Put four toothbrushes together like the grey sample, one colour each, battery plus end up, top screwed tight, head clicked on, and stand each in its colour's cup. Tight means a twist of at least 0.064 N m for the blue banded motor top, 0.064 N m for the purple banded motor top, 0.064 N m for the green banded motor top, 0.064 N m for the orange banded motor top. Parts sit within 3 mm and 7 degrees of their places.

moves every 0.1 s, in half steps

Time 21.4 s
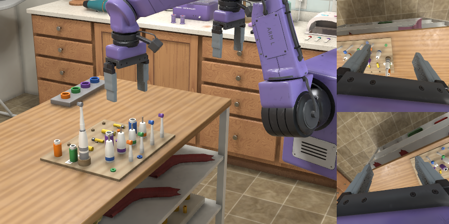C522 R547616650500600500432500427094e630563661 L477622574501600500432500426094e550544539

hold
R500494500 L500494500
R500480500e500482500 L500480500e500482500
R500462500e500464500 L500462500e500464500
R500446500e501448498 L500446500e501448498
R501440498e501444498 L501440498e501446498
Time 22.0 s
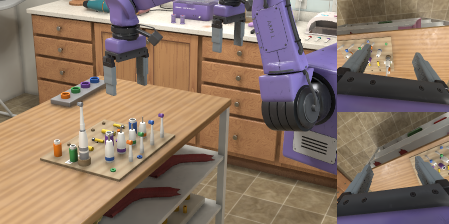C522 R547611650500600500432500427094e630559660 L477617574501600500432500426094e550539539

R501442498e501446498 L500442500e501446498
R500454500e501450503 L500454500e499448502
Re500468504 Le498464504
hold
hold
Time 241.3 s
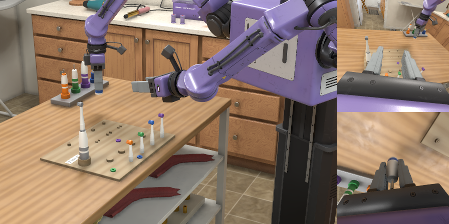C522 R440665714500600499513499401026e498550711 L483624601429524566568500573042e586558547

R474490640503496499500e492526537
R472488639e484530521
R473488637502496501500e483534527
R473486637e483542532
R475488638502496501500e487550543
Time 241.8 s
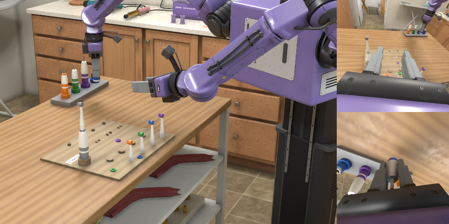C522 R434663743500600500516500401026e496557719 L483624601429524566568500573042e586558547

R474488640e488562553
R475488638502496501500e492572559
R477488630
R477490617502496501500
R480492594
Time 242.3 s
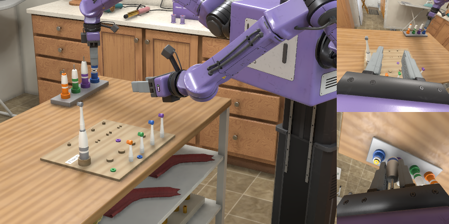C522 R429661769500600500518500402026e494572731 L483624601429524566568500573042e586558547

R487494568
R493496539
hold
hold
hold
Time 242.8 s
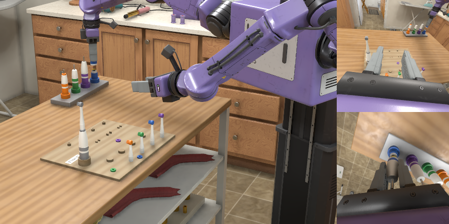C522 R427660781500600500519500402026e493582735 L483624601429524566568500573042e586558547

hold
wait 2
R501512498
R501524498
R503534499
R500536500
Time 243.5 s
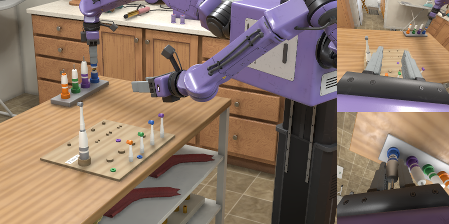C522 R427662781500600500519500402025e493584735 L483624601429524566568500573042e586558547

R500530500
R500524500
R500514500499500502500
hold
hold
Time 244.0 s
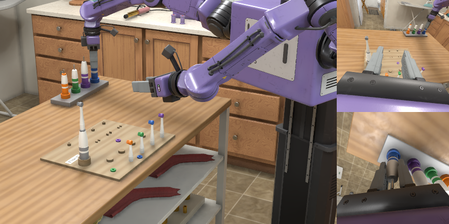C522 R427667781500600501519501402025e493586735 L483624601429524566568500573042e586558547

R498506499
hold
hold
R500506500498528499500
R500506500498560499500
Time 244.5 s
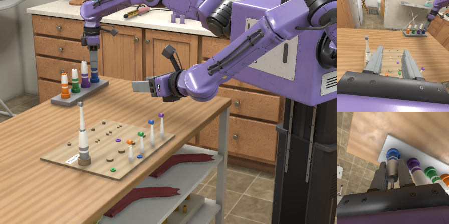C522 R427667781500600500516500401025e492586735 L483624601429524566568500573042e586558547

R500506500498598499500
R498506499500622500500
R498506499500638500500
R500506500499644502500
R502506501499644502500
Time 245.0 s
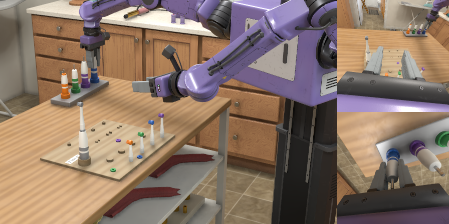C522 R427667781500600501436501423025e490586733 L483624601429524566568500573042e586558547

R501506503499644502500
R499506502497644501500
R499506502497646501500
R499506502500646500500
R499506502500646500500
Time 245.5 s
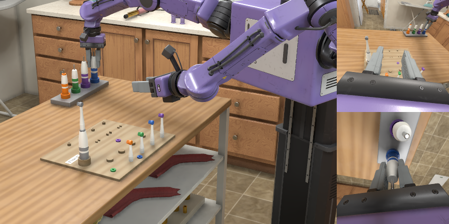C522 R427667781500600500402500518025e489587730 L483624601429524566568500573042e586558547

R499506502500646500500
R499506502500646500500
R499506502500646500500
R499506502500642500500
R499506502500626500500
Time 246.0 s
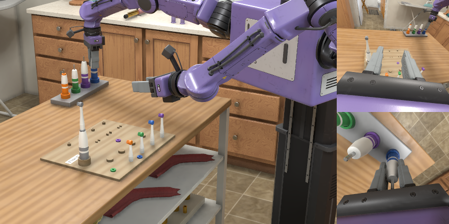C522 R427667780500600499467501595025e487588728 L483624601429524566568500573042e586558547

R499506502502602501500
R499506502502566501500
R501506503502534501515
R501506503500512500514
hold
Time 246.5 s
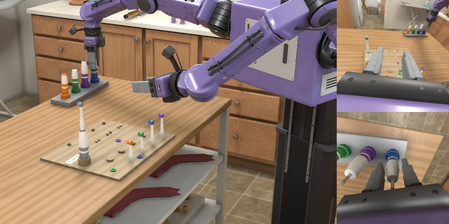C522 R427668781500600500514500599039e487587727 L483624601429524566568500573042e586558547

hold
R500498500500496500500
R500494500500472500500
R500492500500440500500
R498494499500402500500
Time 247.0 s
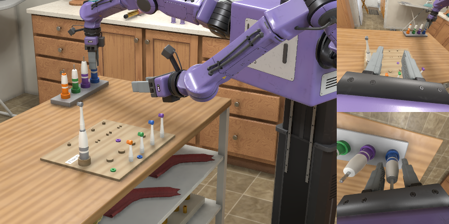C522 R427668781500600500501500600039e487588728 L483624601429524566568500573042e586558547

R499498497502376501500 L500500500
R499500497502360501500
R503498499500354500500
R502498501501352498500
R501500503501352498500
